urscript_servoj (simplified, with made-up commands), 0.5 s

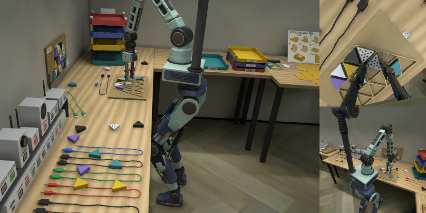R joints 15 36 -3 129 7 15 -8, 376 -112 44, 0 0 -100, -30 -95 0, 47. Torso joints 360. Base. Camera -204 1808 788, 16 -89 -43, -97 -21 7
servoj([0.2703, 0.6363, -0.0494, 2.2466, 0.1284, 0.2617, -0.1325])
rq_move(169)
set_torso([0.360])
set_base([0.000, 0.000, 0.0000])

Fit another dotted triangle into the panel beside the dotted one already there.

servoj([0.2720, 0.6392, -0.0474, 2.2467, 0.1289, 0.2573, -0.1335])
rq_move(141)
